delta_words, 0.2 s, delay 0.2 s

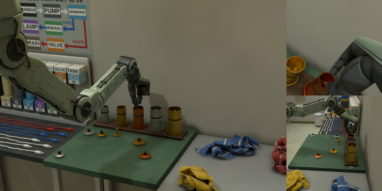R -50 753 1887, 2 100 6, 42 -6 91, 9, tips 19 35 148, 21 72 150, 8 55 77, -14 51 69. Base. Camera 895, -1 36 93, 100 4 0

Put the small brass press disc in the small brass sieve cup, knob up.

R left 42 up 1 near 21 tipnear 1 open 9t501495500i498510500m500498509r501498509 B500500500
